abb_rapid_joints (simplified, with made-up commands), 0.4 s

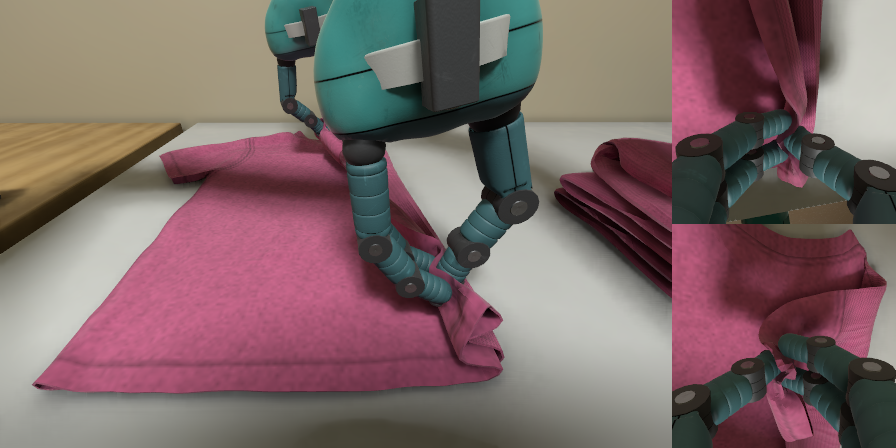R joints 128 20 -111 61 109 -72 137, 592 15 53, 15 -18 -97, 25 -94 21, 0, tips 0 -9 145, 12 5 146, -12 2 147. L joints 94 33 -69 122 -102 83 17, 317 -62 39, -6 -24 -97, 1 -97 24, 0, tips 0 8 145, 12 -3 147, -12 -3 147. Torso joints 412. Base. Head 0 34. Camera 188 0 159, 83 0 -56, 0 -100 0
T_ROB_R: MoveAbsJ [127.6,20.1,-111.1,61.5,108.9,-71.5,137.1], v10, fine, tool0;
T_ROB_R: g_MoveTo 0.0;
T_ROB_R: Set_thumb [0.0,-8.9,144.8];
T_ROB_R: Set_index [11.5,4.5,146.2];
T_ROB_R: Set_middle [-11.5,2.3,146.5];
T_ROB_L: MoveAbsJ [93.8,33.1,-68.6,121.5,-102.4,83.0,16.6], v10, fine, tool0;
T_ROB_L: g_MoveTo 0.0;
T_ROB_L: Set_thumb [0.0,7.8,145.3];
T_ROB_L: Set_index [11.5,-3.2,146.5];
T_ROB_L: Set_middle [-11.5,-3.3,147.1];
Set_torso [411.8];
Set_base [0.0,0.0,0.0];
Set_head [0.0,34.4];

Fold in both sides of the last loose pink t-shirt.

T_ROB_R: MoveAbsJ [126.3,18.1,-111.0,60.0,107.5,-70.4,136.0], v50, fine, tool0;
T_ROB_R: Set_thumb [0.0,19.5,127.1];
T_ROB_R: Set_index [11.5,-18.3,133.4];
T_ROB_R: Set_middle [-11.5,-21.2,132.4];
T_ROB_L: MoveAbsJ [92.7,34.1,-68.8,122.3,-103.3,82.1,16.1], v20, fine, tool0;
T_ROB_L: Set_thumb [0.0,-21.8,126.0];
T_ROB_L: Set_index [11.5,19.4,133.3];
T_ROB_L: Set_middle [-11.5,22.0,132.3];
